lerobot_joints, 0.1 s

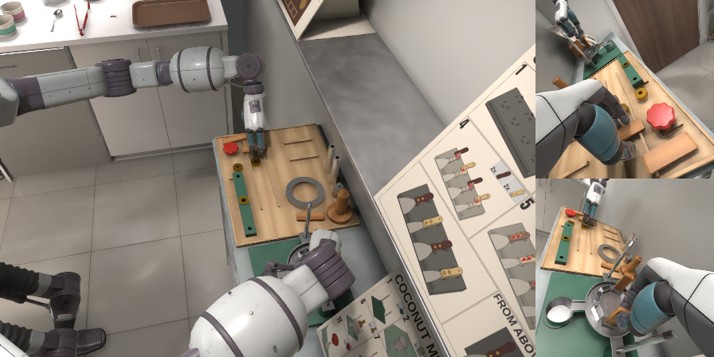R joints 119 50 -92 77 115 -55 -39, 867 -265 147, 3 4 -100, 51 86 5, 0, tips 22 44 153, 25 69 155, 9 56 79. L joints 89 41 -50 70 97 -87 -70, 822 282 41, 0 0 -100, 0 100 0, 35, tips 21 -31 153, 30 -86 154, 6 -86 154. Torso joints 420. Base. Camera 633 -705 1027, 16 63 -76, 98 -22 2
{"right_j1.pos": 119.5, "right_j2.pos": 50.0, "right_j3.pos": -92.5, "right_j4.pos": 77.3, "right_j5.pos": 114.7, "right_j6.pos": -55.5, "right_j7.pos": -39.5, "right_grip.pos": 0, "right_thumb_x.pos": 21.9, "right_thumb_y.pos": 43.7, "right_thumb_z.pos": 153.0, "right_index_x.pos": 24.5, "right_index_y.pos": 68.6, "right_index_z.pos": 154.8, "right_middle_x.pos": 9.0, "right_middle_y.pos": 56.1, "right_middle_z.pos": 78.8, "left_j1.pos": 89.1, "left_j2.pos": 41.0, "left_j3.pos": -49.5, "left_j4.pos": 69.6, "left_j5.pos": 97.1, "left_j6.pos": -87.0, "left_j7.pos": -69.8, "left_grip.pos": 29, "left_thumb_x.pos": 21.4, "left_thumb_y.pos": -30.5, "left_thumb_z.pos": 153.3, "left_index_x.pos": 29.9, "left_index_y.pos": -85.6, "left_index_z.pos": 154.5, "left_middle_x.pos": 5.8, "left_middle_y.pos": -85.7, "left_middle_z.pos": 154.0, "t1.pos": 420.4, "forward.pos": 0.0, "left.pos": 0.0, "turn_left.pos": 0.0}

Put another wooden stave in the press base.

{"right_j1.pos": 119.5, "right_j2.pos": 50.0, "right_j3.pos": -92.5, "right_j4.pos": 77.4, "right_j5.pos": 114.7, "right_j6.pos": -55.5, "right_j7.pos": -39.5, "right_grip.pos": 0, "right_thumb_x.pos": 24.2, "right_thumb_y.pos": 54.8, "right_thumb_z.pos": 149.9, "right_index_x.pos": 26.3, "right_index_y.pos": 57.2, "right_index_z.pos": 150.7, "right_middle_x.pos": 9.0, "right_middle_y.pos": 56.2, "right_middle_z.pos": 78.8, "left_j1.pos": 89.0, "left_j2.pos": 40.7, "left_j3.pos": -49.7, "left_j4.pos": 69.9, "left_j5.pos": 96.8, "left_j6.pos": -86.7, "left_j7.pos": -69.3, "left_grip.pos": 29, "left_thumb_x.pos": 21.3, "left_thumb_y.pos": -30.4, "left_thumb_z.pos": 153.3, "left_index_x.pos": 29.8, "left_index_y.pos": -85.6, "left_index_z.pos": 154.4, "left_middle_x.pos": 5.8, "left_middle_y.pos": -85.8, "left_middle_z.pos": 154.2, "t1.pos": 420.4, "forward.pos": 0.1, "left.pos": -0.1, "turn_left.pos": 0.0}
